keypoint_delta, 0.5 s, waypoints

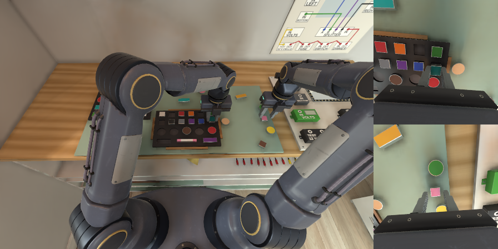R 348 566 423, 0 100 0, 100 0 -5, 38. L 109 564 405, 0 100 0, 100 0 2, 25. Base. Head -1 56. Camera 611, 0 83 55, 100 0 0

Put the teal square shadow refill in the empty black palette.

R499511500 L499509500494500500506500500 B500500500
